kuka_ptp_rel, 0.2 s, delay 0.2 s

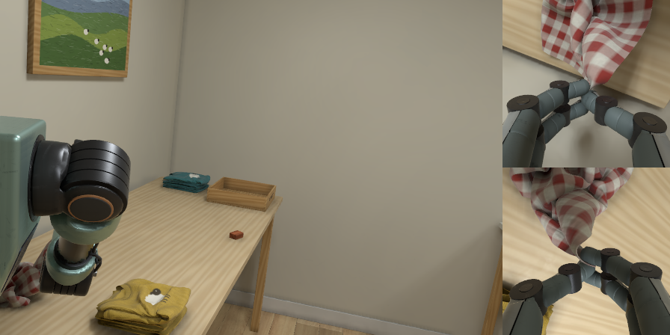R joints 36 -10 95 0 -112 -3, 615 -139 184, 31 17 -94, 94 11 33, 0, tips 0 0 141, 12 3 144, -12 2 144. L joints 36 -11 94 -4 -111 -10, 619 147 187, 33 -12 -94, -92 19 -35, 0, tips 0 4 142, 12 -5 144, -12 -4 145. Torso joints 711. Base. Camera -644 -293 646, 95 -24 -19, -22 -97 12

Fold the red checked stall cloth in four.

R: PTP_REL {A1 -0.12, A2 0.18, A3 4.56, A4 0.01, A5 0.10, A6 0.09}
R: SET_middle({middle_x 0.0, middle_y -1.0, middle_z -0.6})
L: PTP_REL {A1 -0.23, A2 0.31, A3 4.40, A4 2.15, A5 0.34, A6 0.04}
L: SET_middle({middle_x 0.0, middle_y 1.5, middle_z -0.4})
